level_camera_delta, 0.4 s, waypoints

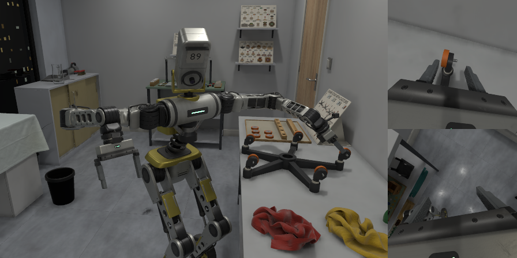R -227 451 865, 23 93 -30, -79 0 -61, 110. L 693 520 1323, 70 71 -9, -12 -1 -99, 62. Base. Camera 634, 0 31 95, 100 0 0

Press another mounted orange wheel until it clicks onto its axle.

R500500500 L433462436501501509506 B500500500
